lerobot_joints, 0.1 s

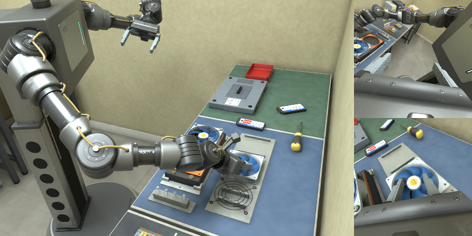R joints 46 40 -50 67 -37 -2 -130, 714 -301 35, 64 50 -59, 62 -79 0, 50. L joints 58 40 -34 133 -64 27 -84, 349 70 336, -28 -88 -38, -95 20 24, 110. Torso joints 756. Base. Camera 553 -1069 717, -5 84 -54, 100 2 -7
{"right_j1.pos": 46.4, "right_j2.pos": 40.0, "right_j3.pos": -49.6, "right_j4.pos": 66.7, "right_j5.pos": -36.7, "right_j6.pos": -1.6, "right_j7.pos": -130.1, "right_grip.pos": 46, "left_j1.pos": 57.5, "left_j2.pos": 40.3, "left_j3.pos": -34.0, "left_j4.pos": 132.7, "left_j5.pos": -64.4, "left_j6.pos": 27.2, "left_j7.pos": -83.9, "left_grip.pos": 100, "t1.pos": 756.3, "forward.pos": 0.0, "left.pos": 0.0, "turn_left.pos": 0.0}

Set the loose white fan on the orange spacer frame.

{"right_j1.pos": 46.4, "right_j2.pos": 39.9, "right_j3.pos": -49.6, "right_j4.pos": 66.4, "right_j5.pos": -36.6, "right_j6.pos": -1.4, "right_j7.pos": -130.2, "right_grip.pos": 9, "left_j1.pos": 57.6, "left_j2.pos": 40.3, "left_j3.pos": -34.1, "left_j4.pos": 132.7, "left_j5.pos": -64.5, "left_j6.pos": 27.2, "left_j7.pos": -84.0, "left_grip.pos": 100, "t1.pos": 756.2, "forward.pos": 0.0, "left.pos": 0.0, "turn_left.pos": 0.0}
